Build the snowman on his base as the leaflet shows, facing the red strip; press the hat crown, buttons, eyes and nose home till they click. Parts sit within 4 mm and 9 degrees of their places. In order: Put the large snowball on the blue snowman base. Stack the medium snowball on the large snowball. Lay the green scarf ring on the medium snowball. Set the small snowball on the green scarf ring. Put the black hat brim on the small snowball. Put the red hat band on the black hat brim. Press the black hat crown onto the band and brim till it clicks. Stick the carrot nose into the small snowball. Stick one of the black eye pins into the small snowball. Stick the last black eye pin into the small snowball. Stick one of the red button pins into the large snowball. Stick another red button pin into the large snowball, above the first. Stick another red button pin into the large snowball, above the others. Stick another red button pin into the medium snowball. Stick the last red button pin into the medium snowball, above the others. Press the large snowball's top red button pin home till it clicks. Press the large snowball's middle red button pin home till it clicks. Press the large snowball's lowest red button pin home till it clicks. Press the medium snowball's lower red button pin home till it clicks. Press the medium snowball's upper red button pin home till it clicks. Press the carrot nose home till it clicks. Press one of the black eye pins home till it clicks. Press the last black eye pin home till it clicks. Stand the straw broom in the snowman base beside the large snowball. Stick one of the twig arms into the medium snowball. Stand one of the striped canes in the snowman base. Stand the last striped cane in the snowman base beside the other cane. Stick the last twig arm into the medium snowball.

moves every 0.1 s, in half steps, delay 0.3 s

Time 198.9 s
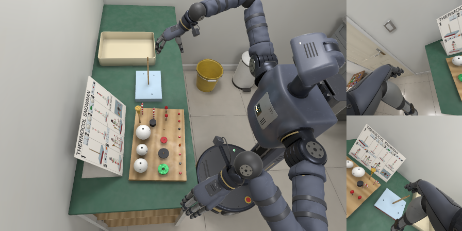C556 R507682464500600500401500490096t515488623i521606624m504606625r487607622l472604602e599635510 L531683294500600500588500547096t515512623i521394624m504394625r487393622l472396602e599668248

E445496
E444496
E461497
hold
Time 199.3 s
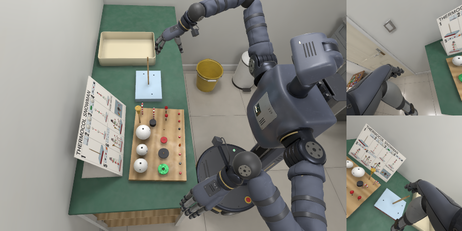C556 R507682464500600500401500490096t515488623i521606624m504606625r487607622l472604602e599635510 L530683294500600500588500547096t515512623i521394624m504394625r487393622l472396602e599668248

hold
hold
hold
hold
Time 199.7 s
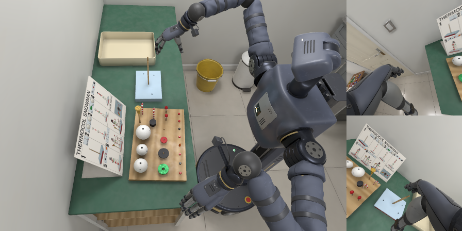C556 R507682464500600500401500490096t515488623i521606624m504606625r487607622l472604602e599635510 L530684294500600500588500547096t515512623i521394624m504394625r487393622l472396602e599668248

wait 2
R501498504
R504498511500502500500
R506498521498506501500
R507496529498508501500
